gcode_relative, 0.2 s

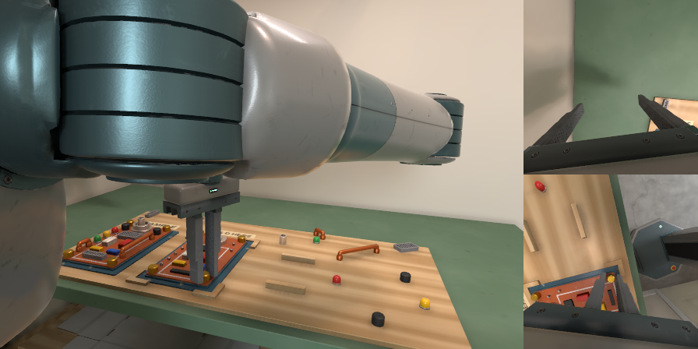R 403 -164 37, 0 0 -100, -85 53 0, 23. L 804 275 112, 0 0 -100, 8 -100 0, 128. Base. Camera -135 -332 328, 97 13 -20, 14 -99 3

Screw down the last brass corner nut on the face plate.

T1 G91 G1 X0.1 Y0.3 Z0.0 A0.0 B0.0 C0.2 S23.4
